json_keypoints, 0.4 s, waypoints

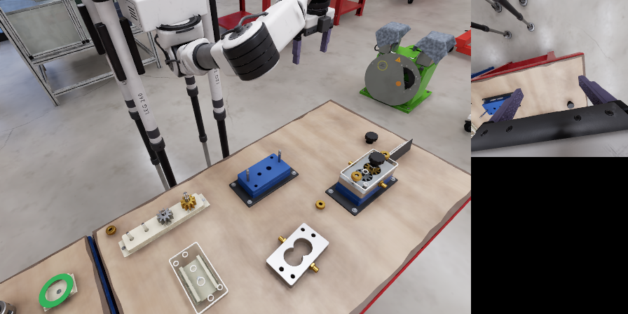R 447 331 238, 0 0 -100, 0 100 0, 110. Base. Camera 988 -296 615, -60 35 -72, 57 82 -7
{"arm": {"points": [446.6, 331.5, 357.6, 446.5, 266.5, 237.6, 446.6, 396.5, 237.5]}, "base": [0.0, 0.0, 0.000]}

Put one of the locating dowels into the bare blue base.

{"arm": {"points": [454.0, 281.2, 349.7, 448.0, 236.6, 229.7, 460.0, 325.8, 229.6]}, "base": [0.2, 0.1, 0.000]}
